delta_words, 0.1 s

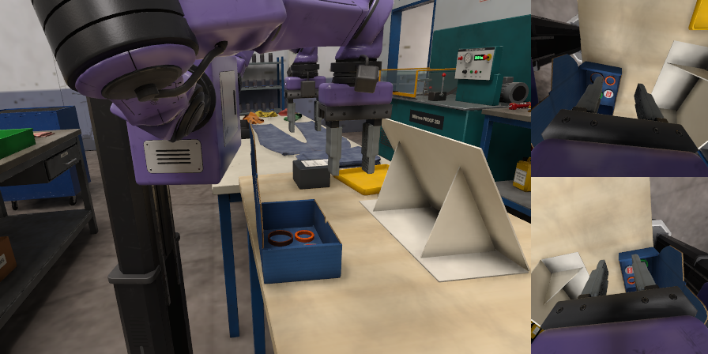R 127 150 502, -1 100 0, -100 -1 -9, 44. L 96 151 865, 0 100 0, 100 0 9, 57. Base. Camera 413, -1 31 95, 100 4 0

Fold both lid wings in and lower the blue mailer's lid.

R left 3 up 1 tipaway 0 L left 3 up 1 tipaway 0 B470500500
